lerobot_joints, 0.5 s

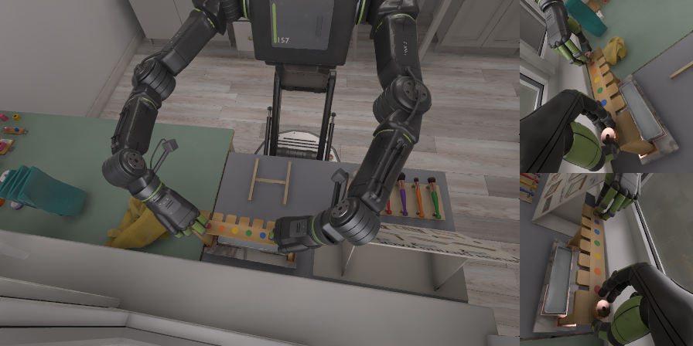R joints 74 30 -59 53 92 -74 -50, 634 -194 214, 0 0 -100, 42 91 0, 33, tips 15 23 125, 24 71 126, 6 70 125, -10 40 66, -21 39 59. L joints 83 9 -74 31 108 -76 -69, 632 55 214, 0 0 -100, -7 100 0, 19, tips 15 -29 124, 24 -62 125, 6 -64 125, -10 -43 56, -22 -42 51. Torso joints 433. Base. Camera 819 71 871, -46 -17 -87, -20 98 -8
{"right_j1.pos": 74.2, "right_j2.pos": 29.8, "right_j3.pos": -58.9, "right_j4.pos": 52.8, "right_j5.pos": 92.2, "right_j6.pos": -74.2, "right_j7.pos": -49.9, "right_grip.pos": 34, "right_thumb_x.pos": 15.1, "right_thumb_y.pos": 23.1, "right_thumb_z.pos": 124.6, "right_index_x.pos": 24.3, "right_index_y.pos": 71.0, "right_index_z.pos": 125.8, "right_middle_x.pos": 6.3, "right_middle_y.pos": 70.4, "right_middle_z.pos": 124.8, "right_ring_x.pos": -9.7, "right_ring_y.pos": 40.1, "right_ring_z.pos": 66.2, "right_little_x.pos": -21.4, "right_little_y.pos": 39.3, "right_little_z.pos": 59.3, "left_j1.pos": 83.1, "left_j2.pos": 8.7, "left_j3.pos": -74.1, "left_j4.pos": 30.9, "left_j5.pos": 107.8, "left_j6.pos": -76.4, "left_j7.pos": -68.8, "left_grip.pos": 20, "left_thumb_x.pos": 15.3, "left_thumb_y.pos": -29.0, "left_thumb_z.pos": 124.2, "left_index_x.pos": 23.6, "left_index_y.pos": -62.1, "left_index_z.pos": 125.2, "left_middle_x.pos": 6.0, "left_middle_y.pos": -64.2, "left_middle_z.pos": 125.2, "left_ring_x.pos": -9.8, "left_ring_y.pos": -42.6, "left_ring_z.pos": 56.0, "left_little_x.pos": -22.0, "left_little_y.pos": -41.8, "left_little_z.pos": 50.9, "t1.pos": 433.0, "forward.pos": 0.0, "left.pos": 0.0, "turn_left.pos": 0.0}

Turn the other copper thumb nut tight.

{"right_j1.pos": 73.3, "right_j2.pos": 31.9, "right_j3.pos": -59.2, "right_j4.pos": 57.6, "right_j5.pos": 89.9, "right_j6.pos": -70.9, "right_j7.pos": -41.4, "right_grip.pos": 7, "right_thumb_x.pos": 15.7, "right_thumb_y.pos": 34.8, "right_thumb_z.pos": 122.9, "right_index_x.pos": 23.4, "right_index_y.pos": 60.8, "right_index_z.pos": 124.6, "right_middle_x.pos": 6.3, "right_middle_y.pos": 61.0, "right_middle_z.pos": 124.4, "right_ring_x.pos": -9.8, "right_ring_y.pos": 40.1, "right_ring_z.pos": 65.5, "right_little_x.pos": -21.4, "right_little_y.pos": 39.3, "right_little_z.pos": 58.3, "left_j1.pos": 83.4, "left_j2.pos": 18.6, "left_j3.pos": -80.5, "left_j4.pos": 52.5, "left_j5.pos": 103.0, "left_j6.pos": -62.1, "left_j7.pos": -39.8, "left_grip.pos": 33, "left_thumb_x.pos": 15.1, "left_thumb_y.pos": -22.0, "left_thumb_z.pos": 124.3, "left_index_x.pos": 23.8, "left_index_y.pos": -69.8, "left_index_z.pos": 125.3, "left_middle_x.pos": 6.1, "left_middle_y.pos": -71.2, "left_middle_z.pos": 125.4, "left_ring_x.pos": -9.9, "left_ring_y.pos": -42.8, "left_ring_z.pos": 57.4, "left_little_x.pos": -21.8, "left_little_y.pos": -40.8, "left_little_z.pos": 52.9, "t1.pos": 431.3, "forward.pos": 0.0, "left.pos": 0.0, "turn_left.pos": 0.0}
